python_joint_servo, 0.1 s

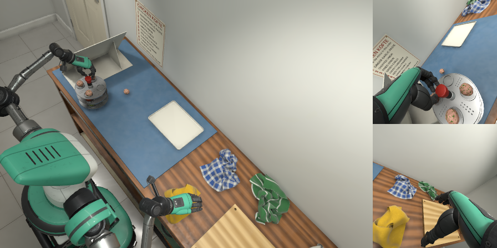R joints 106 99 -49 134 -102 97 -127, 379 -386 304, 21 -11 -97, 88 -41 24, 96, tips 15 -12 123, 21 106 124, 4 106 125, -13 107 122, -28 104 102. L joints 61 102 -32 94 117 -74 -28, 440 494 223, 2 -1 -100, -90 43 -2, 10, tips 7 -35 122, 24 -65 125, 6 -56 122, -10 -40 60, -21 -39 54. Torso joints 207. Base. Camera 116 -484 1354, 42 31 -85, 74 -65 13
right.servo_j([1.851, 1.722, -0.859, 2.340, -1.773, 1.699, -2.213])
right.gripper.move(0.096)
right.move_thumb(0.015, -0.012, 0.123)
right.move_index(0.021, 0.106, 0.124)
right.move_middle(0.004, 0.106, 0.125)
right.move_ring(-0.013, 0.107, 0.122)
right.move_little(-0.028, 0.104, 0.102)
left.servo_j([1.057, 1.781, -0.566, 1.642, 2.036, -1.294, -0.482])
left.gripper.move(0.010)
left.move_thumb(0.007, -0.035, 0.122)
left.move_index(0.024, -0.065, 0.125)
left.move_middle(0.006, -0.056, 0.122)
left.move_ring(-0.010, -0.040, 0.060)
left.move_little(-0.021, -0.039, 0.054)
torso.move(0.207)
base.move(0.000, 0.000, 0.000)

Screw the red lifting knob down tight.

right.servo_j([1.853, 1.729, -0.859, 2.342, -1.769, 1.696, -2.216])
left.servo_j([1.063, 1.761, -0.564, 1.624, 2.059, -1.326, -0.551])
left.gripper.move(0.000)
left.move_thumb(0.017, -0.050, 0.118)
left.move_index(0.022, -0.053, 0.122)
left.move_middle(0.006, -0.053, 0.122)
left.move_ring(-0.010, -0.041, 0.057)
left.move_little(-0.021, -0.040, 0.052)
base.move(0.000, 0.000, 0.001)
